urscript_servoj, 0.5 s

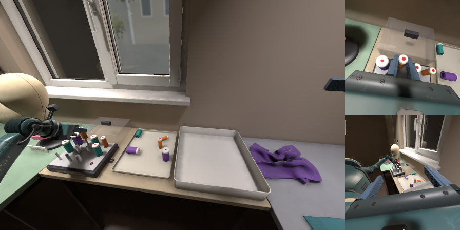R joints 14 52 67 138 -50 83 -4, 235 -274 430, 58 81 -7, 81 -57 17, 110. L joints 37 45 -11 88 -125 68 -7, 625 395 140, 74 -18 -65, -24 -97 -1, 21. Torso joints 319. Base. Camera 119 -9 492, 86 -9 -50, -10 -99 0
servoj([0.2510, 0.9148, 1.1623, 2.4008, -0.8778, 1.4563, -0.0684]) # right
rq_move(0) # right
servoj([0.6395, 0.7940, -0.1881, 1.5279, -2.1856, 1.1784, -0.1245]) # left
rq_move(206) # left
set_torso([0.319])
set_base([0.000, 0.000, 0.0000])

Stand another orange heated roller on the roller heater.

servoj([0.2506, 0.9158, 1.1594, 2.4006, -0.8794, 1.4543, -0.0692]) # right
servoj([0.5595, 0.7734, -0.1941, 1.4935, -2.1971, 1.0764, -0.1601]) # left
rq_move(255) # left
set_base([0.000, 0.000, -0.0002])
